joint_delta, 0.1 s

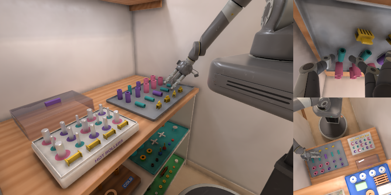R joints 53 60 34 104 -12 11 -148, 654 -153 47, 43 26 -86, -46 89 4, 40, tips 0 -33 175, 30 125 157, 0 31 178, -30 125 157. Torso joints 861. Base. Camera -97 494 392, 79 -44 -43, -49 -87 -2

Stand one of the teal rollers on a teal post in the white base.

R497517495495497486502493t500504500i500501500m500495500r500501500 B500500500
